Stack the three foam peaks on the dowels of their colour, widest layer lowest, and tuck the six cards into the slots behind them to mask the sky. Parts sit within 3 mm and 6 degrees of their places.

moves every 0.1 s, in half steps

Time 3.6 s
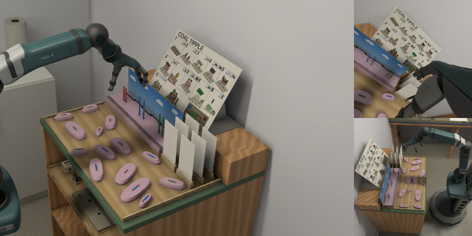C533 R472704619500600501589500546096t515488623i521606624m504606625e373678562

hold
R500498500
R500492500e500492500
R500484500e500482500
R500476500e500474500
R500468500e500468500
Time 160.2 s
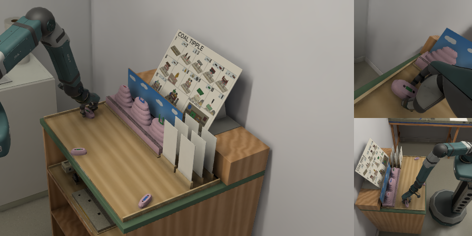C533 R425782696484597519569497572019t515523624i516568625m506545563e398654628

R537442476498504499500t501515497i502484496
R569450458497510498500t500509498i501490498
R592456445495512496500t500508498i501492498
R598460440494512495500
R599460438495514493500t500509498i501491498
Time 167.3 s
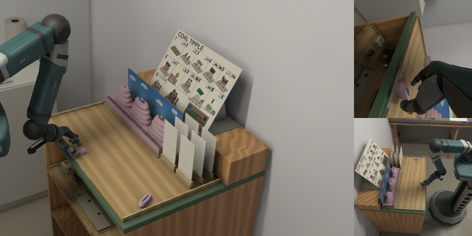C533 R425782627566575505495497600024t515520624i515574625m507544574e413658620

R500520500t500504500i500496500
R498508499500500500500t500504500i500496500
R499502502i500496500
Rt501504500i500496500
Rt501505500i500496500
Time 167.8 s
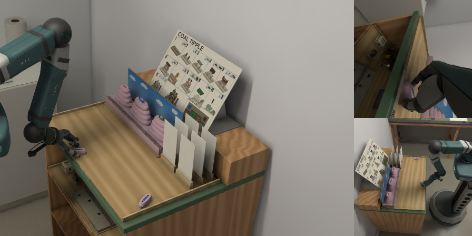C533 R424784627566575505495498600018t514523624i515568625m507544574e413660621

Ri500496500
R500500503500502503500t502506500i500496500
R503500502502512517500t502502500i500499500
R505498504501522531500t502505499i501496499m500500499
R505496504502530540500t503509498i501493498m500500497
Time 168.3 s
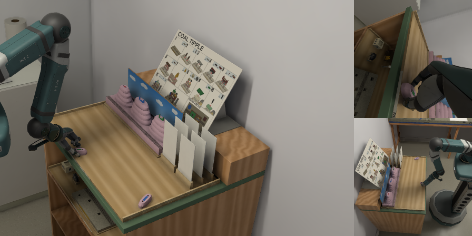C533 R425784627554584499507497600014t512525625i515566625m507544574e413655619

R506498502505536542500t504512497i502490497
R507498501509542540500t504509498i501492498m500500497
R507498501510544539500t504509498i501491498m500500497
R507500501513544535500t504509498i501490497m500500497
R506500499515546532500m500500497
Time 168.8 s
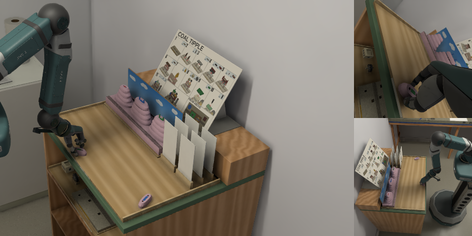C533 R425784628519598493546497589013t511527624i515565625m507544569e413645613

R504500498518546529500t506509498m500500497
R505502497519546528500
R505502497521546524500i501491498m500500497
R504502495524546524500
R502502494525544520500m500500497
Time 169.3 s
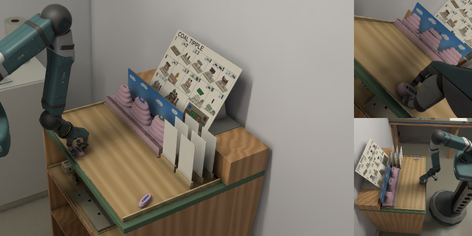C533 R425784627495599510579498561013t515527624i515566625m507544565e416645611

R504502495523538516500
R502502497514522508500
Rt501509498m500501499
hold
R500502500500500500500
hold
R500498500t501511498i502488497
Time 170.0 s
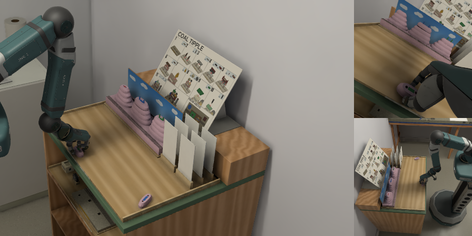C533 R426784627491598519587498549013t515527624i515566625m507545563e417647610

R502474501t501516496i503483495
R510450503t501514497i502485496
R543442513498502499500t500509498i501491498
R580446525495504496500t500507498i500493498
R604452533494504498500
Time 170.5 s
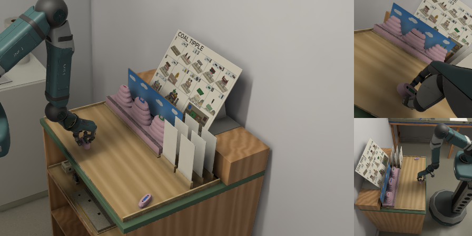C533 R434773630493598518588498548014t515526624i515565625m507545563e414634603

R612454535492504497500
R614454536494502495500t500509498i501492498
R615452535494500495500t501511498i502490498
R615454535492500497500t500509498i501492498
R615454535494500495500t500507499i501493498
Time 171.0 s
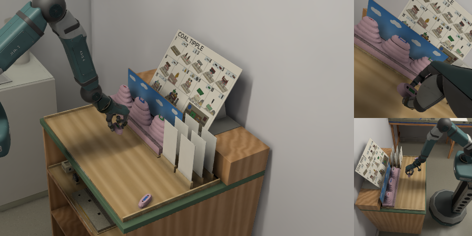C533 R462762639496599512588498547013t514527624i515565625m507545563e415629596

R614454533494498495500
R614454533494498495500t500508499i501491498
R615456535494498495500i501493498
R608464534495498496500t500509498i501492498
R586484532497498498500t501511497i502490497
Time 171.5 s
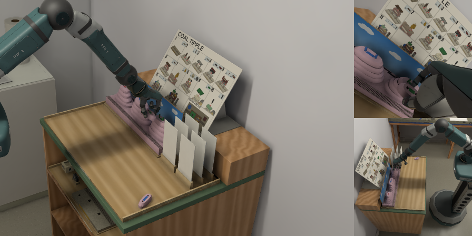C533 R495749649498600506587499549014t514526625i515565625m507545563e421634595

R560504527t501513497i502488497
R530508516t501514496i502486496
R509504505t501512497i502488497
Rt500507498i501493498
hold
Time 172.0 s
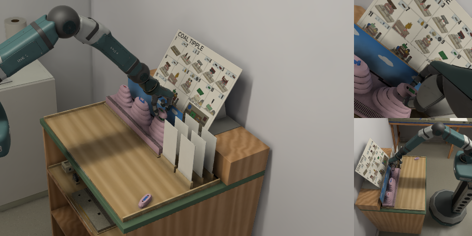C533 R503750653499600505587498549013t514527624i515565625m507545563e425640596

hold
hold
hold
R501502498503502500500
R503506500503504500500
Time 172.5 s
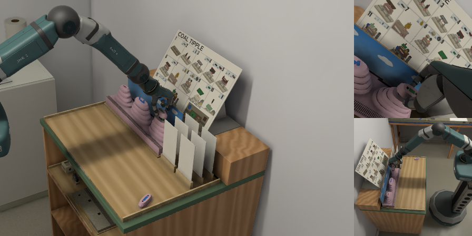C533 R504750653499600506587498549014t513526624i515565625m507545563e425640596

R501510498502504501500
R501512498500500500500
R500512500497494498500
R499512502494490495500
R499510502t501508498
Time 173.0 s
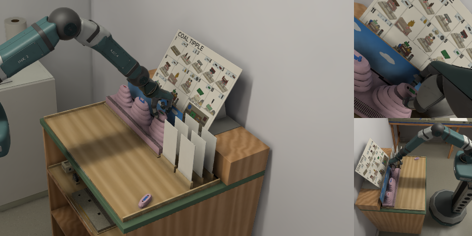C533 R504753653501600504586497552014t514526624i515565625m507545563e425642597

Rt501510498i501491498
Rt501512497i502489497
R500504500t501514497i502488497
Rt501516496i502485496
R500510500498498499500t501517496i502485495
R500514500
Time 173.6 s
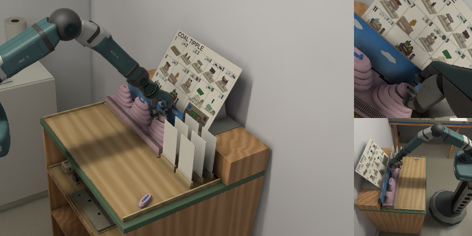C533 R504754653502600503585497552013t514527624i515565625m507545563e426643597

R500518500498498499500
R500516500
R500512500
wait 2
R500504500t500508498i501492498
R500502500t500501500i500500501
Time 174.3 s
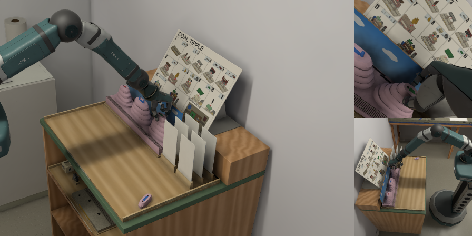C533 R504755653502600503585497553013t514527624i515565625m507545563e426644597

R500502500t500498500i500502500
R500500500t500496500i500504500
R500498500t500491500i500509500m500500502
R500492500t501491500i500510500m500500506
R495468496t501494500i500507500
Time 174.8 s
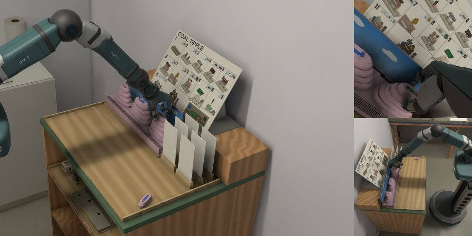C533 R504755653502600503585497553023t514520624i515572625m507545564e426643597

R487450487t501498500m499500506
R465460454500502500500m499499505
R443484417497504500500m500499505
R442504396497508500500
R452518389500512500500m500500502
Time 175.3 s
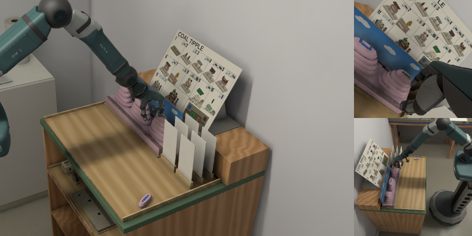C533 R494748637503600502586497550028t515517624i515576625m506544573e420629590

R467530383499516502500
R483536380497518500500
R496540379497518500500
R504544381497520500500
R510546381497522500500
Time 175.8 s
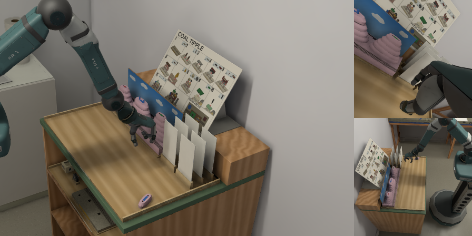C533 R489757606503600501594497535028t515517624i515576625m506544574e423628578

R516546380497524500500
R517546378499524502500
R518546380498524499500
R517546384498524499500
R515546390497522500500
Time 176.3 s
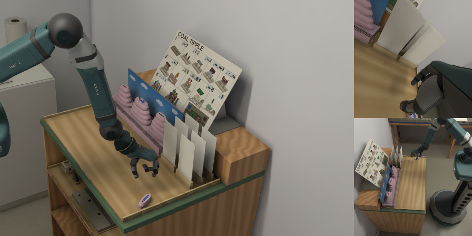C533 R493770576503600499599497514028t515517624i515576625m506544574e433635565

R510544416497516500500
R507540449498510499500
R503526477
hold
hold
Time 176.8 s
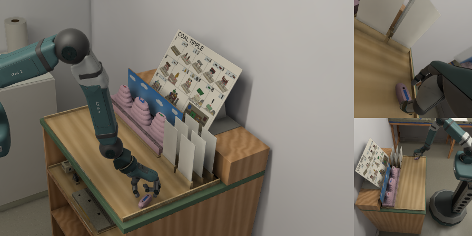C533 R494778563503600498600497505028t515517624i515576625m506544574e438642558

hold
hold
hold
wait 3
R498516499
R496530499
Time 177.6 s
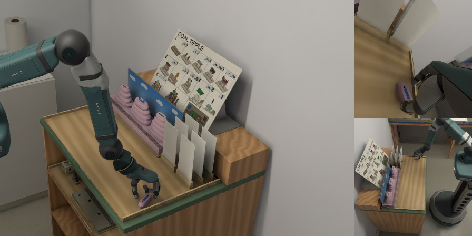C533 R494780563503600498600497505028t515517624i515576625m506544574e438643558

R496528499
R497520500497496500500
R498510506486478499500
R496504512471460495500
R492502514462448490500
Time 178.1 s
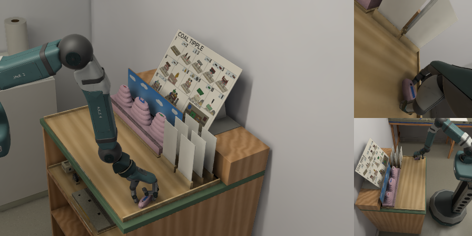C533 R493784564507599485597497526028t516517624i515576625m506544574e440647560

R488502516458444485500
R488504516461448482500
R492504514468460482500
R496502505494492495500t499499500
R504500498520524510500
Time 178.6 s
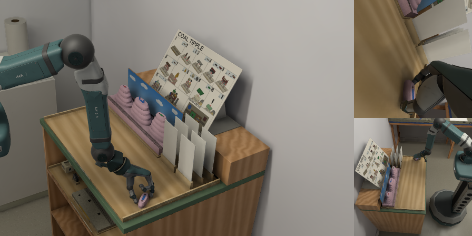C533 R492784566522592468585497552028t514517624i515576625m506544574e440648563

R507498495536546518500
R505498494544556519500
R503498492546562513500
R502498491545562507500t502500501
R500500490542554502500
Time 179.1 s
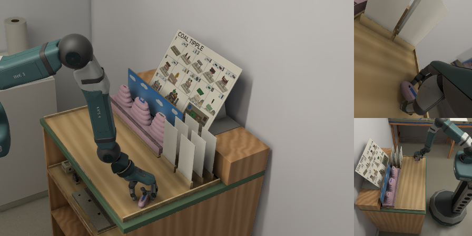C533 R492784566503600503600497501029t515516624i515576625m506544574e440647560

R499500492531544499500t501500500
R501500496518526499500
hold
hold
hold
hold
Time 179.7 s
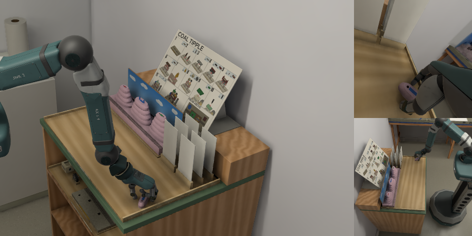C533 R492784565504599514599498485029t515517624i515576625m506544574e440647558

R499502494492490501500t500505500i500495500
R499502489484482500500
R499502492487486500500
Rt498504500i500496500
Rt498504500i500496500
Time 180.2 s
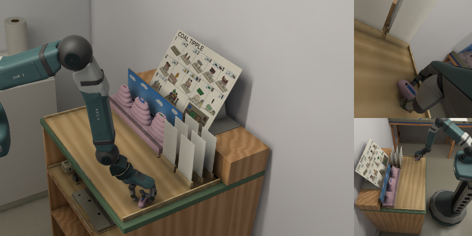C533 R492784563503600506600498494022t517520624i515572625m506544574e440647558

Rt498504500i500496500
Rt498505500i500496500
Rt498506500i500496500
Ri500496500
R502502501498498499500t499507499i500496500
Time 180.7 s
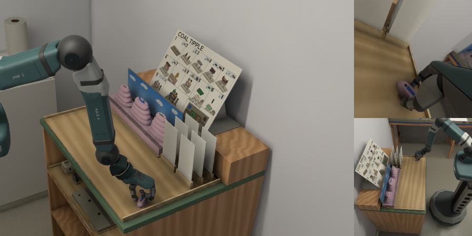C533 R492784563503600506600498494017t516523625i515566625m506544574e440647558

R504502508490486500500t499507499i500495500
R504502514483472499500t499504499i500498500
R506502518478468498500t500507498i501494498m500500499
R505504517480470497500t501511497i501491497m500500497
R503504510488482499500t502513497i502490497
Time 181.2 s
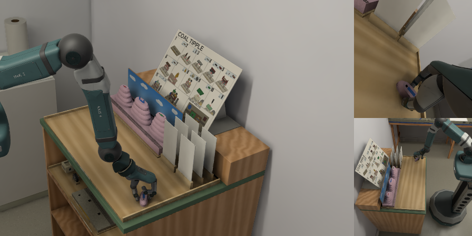C533 R493784566504600491598498517015t515524624i516563625m506544572e440647560

R502502504496494499500i501492498m500500497
Rm500500497
Rm500500497
R499498502t502515497i501489497m500500497
R499474504500500500500t503519495i502485495m500500497
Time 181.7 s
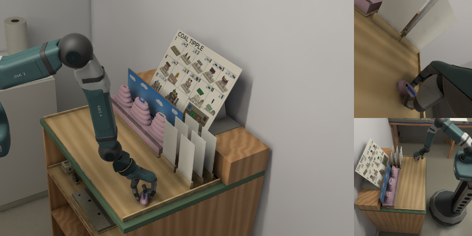C533 R493783566504600491598498519013t515526624i515564625m506544568e440647561

R499446514500498500500t503519495i502483494m500500497
R492442555503490500500t503520495i503482494m500500497
R486454596504484501500m500500497
R483464622504480501500
R483466629504478501500
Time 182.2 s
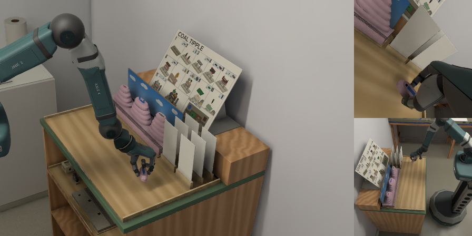C533 R490770588505600494595497531013t516526625i516564625m506544564e433636570

R480466632505478504500m500501499
R482464633505480504500
R482464633506480502500
R481466635506480502500
R479466634506482502500
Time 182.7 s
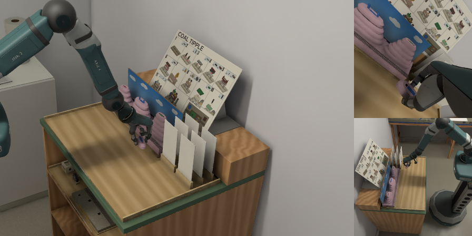C533 R486761622503600499588498548013t516526625i516564625m506545563e424632585

R479464634506482502500
R482464633506484502500
R482466633505484504500
R479466634505486504500
R480464632505486504500
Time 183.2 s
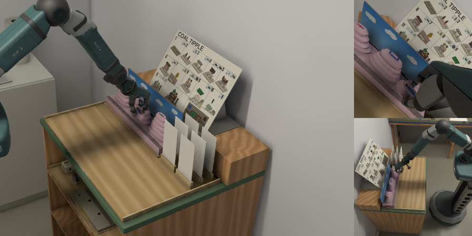C533 R481751658500600503580498561013t516526625i516564625m506545563e417632598

R481466630505488504500
R485472626506490502500
R502490598504494501500
R518506565
R515510532
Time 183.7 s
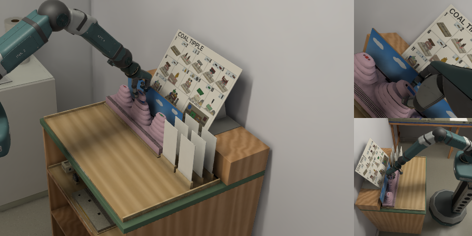C533 R482748683498600505575498566013t516526625i516564625m506545563e415641609

hold
R499500502501500498500
hold
hold
hold
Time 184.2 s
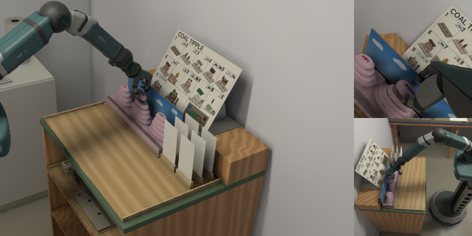C533 R482748684498600506575497566013t516526625i516564625m506545563e415642609

hold
R501504498497496498500
R506508499494492498500t503519495i502483495
R506508499
R503506500
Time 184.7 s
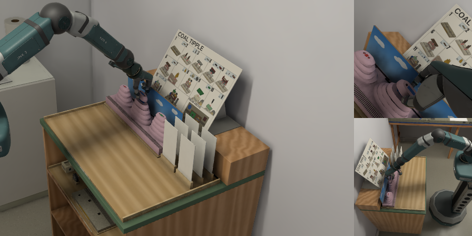C533 R483750684499600503573499568013t517527625i515565626m506545563e416644610

R498508499
R500512500498498499500
R499516502495490493500t502517495i503482494
R496514502492482491500
R497508500493486492500
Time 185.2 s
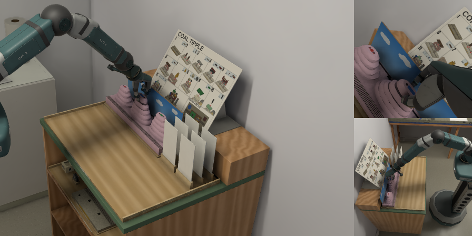C533 R483752684503600500568498573013t518527625i515565626m506545563e416645611

hold
hold
hold
R498510499
R498514499498498499500t499517495i502483494
R498518499498496499500
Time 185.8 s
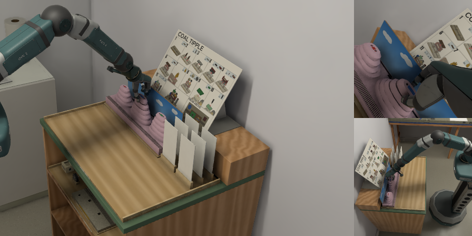C533 R483754684505600499566498575013t518527625i515565625m506545563e416646611

R498516499498496499500
R500512497497498500500
hold
hold
hold
R498504499t499512497i502487496
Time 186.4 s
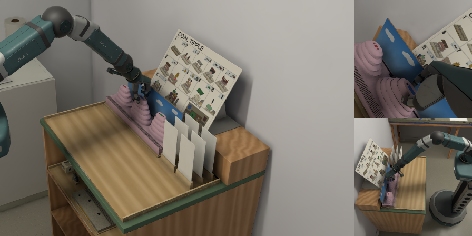C533 R483755684505600498565498576013t518527624i515565625m506545563e417647611

R498502499t500504499i501495499
R500500497t500499500i500501500
Rt500497500i500503500
R500498500t500495500i500504500
R500492500t498495500i500504500m500499505
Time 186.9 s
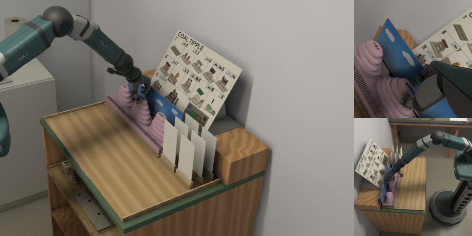C533 R483755683505600498565499576019t518524624i515569625m506545563e416647611

R499468494500502500500t498497500m500498507
R499448489m500498508
R500458490502502501500t498500500m500500506
Rm500500502
R500500500500500500500m500500502
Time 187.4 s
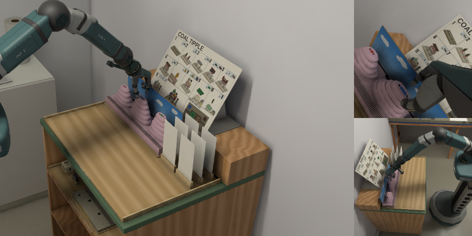C533 R482747682505600498566498575021t515522624i515572625m506543572e415641609

Rm500500502
R505498494502502501500t500505500i500495500m500501502
R531488458506518505500t500504499i501496499
R557478420512534507500t500504500i500495500
R570474398517542508500t500504499i501496499
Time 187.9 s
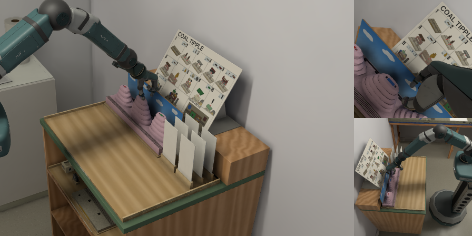C533 R490744671501600504577496563015t515526624i515568625m506544574e417638604

R572476389517546508500t500501500i500498500
R574478390517544508500t500504499i500496499
R575478391516544505500t500498501i500502501
R575478388518542504500t500503500i500497500m500500499
R573476387519542502500t500498501i500502501m500500501
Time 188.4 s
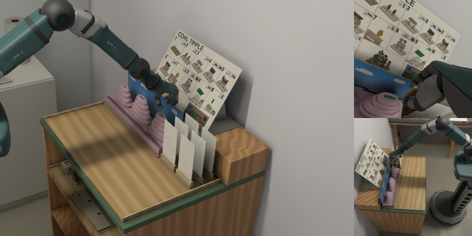C533 R509737643501598521596494526012t515528624i516565625m506544574e422632590

R569478389518540499500t499500500
R566482397517536498500i499501500m500500501
R552496421511526499500t500499500
R532510449507516501500
R515510474503508500500
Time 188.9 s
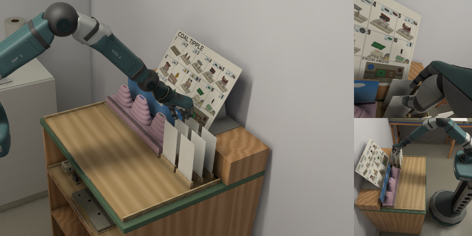C533 R522736623508595531600492500013t515527624i515566625m507544575e427632580

hold
hold
hold
R498518499t500505500i501495500
R498532499501500498500
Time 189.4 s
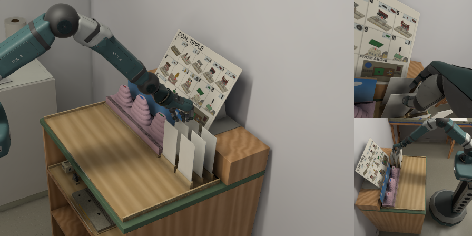C533 R523737622508595531600492500012t515527624i515566625m507544575e428633580

R498530499t500505500
R500520500t500504500i500495500
Rt500504500i500496500
R500502500t500504500i500495500
Rt500504500i501495500
